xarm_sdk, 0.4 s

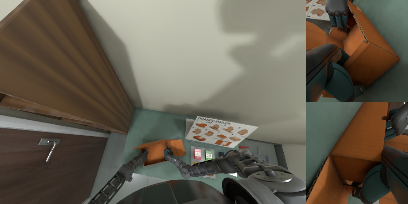R 137 -124 848, 79 -13 -61, 16 99 -1, 0, tips 10 37 123, 17 48 124, 6 45 62, -11 43 55. L 140 95 842, 38 1 -93, -8 100 -2, 9, tips 16 -37 122, 23 -61 124, 5 -62 124, -12 -63 121. Base. Head -12 69. Camera 215 -12 1809, 35 -8 -93, -21 -98 0
right.set_servo_cartesian([137.0, -124.1, 847.9, -178.9, 52.8, 171.8])
right.set_gripper_position(0)
right.move_thumb(10.2, 37.3, 122.9)
right.move_index(17.3, 47.5, 123.9)
right.move_middle(5.8, 45.2, 61.9)
right.move_ring(-10.7, 43.2, 55.4)
left.set_servo_cartesian([139.5, 95.4, 842.4, -178.6, 22.2, -174.9])
left.set_gripper_position(83)
left.move_thumb(16.4, -37.2, 121.7)
left.move_index(23.2, -60.8, 124.2)
left.move_middle(5.1, -62.3, 124.0)
left.move_ring(-12.0, -62.6, 121.5)
base.move(0.0, 0.0, 0.0)
head.move(-12.1, 68.8)

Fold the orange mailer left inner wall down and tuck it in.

right.set_servo_cartesian([137.6, -127.4, 838.0, -177.8, 53.6, 172.8])
right.set_gripper_position(1)
right.move_thumb(20.5, 78.1, 98.8)
right.move_index(25.5, 11.4, 97.1)
right.move_middle(6.6, 44.9, 62.5)
right.move_ring(-10.2, 42.8, 55.8)
left.set_servo_cartesian([139.3, 96.9, 840.8, -176.7, 30.1, -174.3])
left.set_gripper_position(0)
left.move_thumb(21.1, -69.7, 103.4)
left.move_index(20.1, -38.4, 114.0)
left.move_middle(4.6, -51.7, 119.3)
left.move_ring(-12.0, -55.5, 119.0)
